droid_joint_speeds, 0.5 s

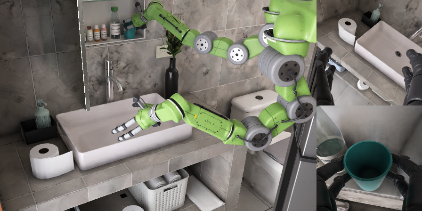R joints 16 52 30 36 1 -72 129, 824 -489 484, 70 -50 -50, -58 -82 1, 66, tips 18 -42 146, 18 40 147, -18 39 147, -18 -41 147. L joints 23 -31 70 80 67 -89 95, 582 241 318, 78 -35 -52, -22 -93 29, 126, tips 18 74 147, 18 -74 147, -18 -74 147, -18 74 147. Torso joints 791. Camera 216 1265 945, 21 -86 -46, -97 -25 3

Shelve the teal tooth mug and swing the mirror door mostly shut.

[0.00, 0.00, 0.00, 0.00, 0.00, 0.00, 0.00, 0.43, 0.000, -0.005, 0.000, 0.000, 0.010, 0.001, 0.000, 0.012, 0.001, 0.000, -0.011, 0.001, 0.00, 0.00, 0.00, 0.00, 0.00, 0.00, 0.00, 0.00, 0.000, 0.000, 0.000, 0.000, 0.000, 0.000, 0.000, 0.000, 0.000, 0.000, 0.000, 0.000, 0.000]
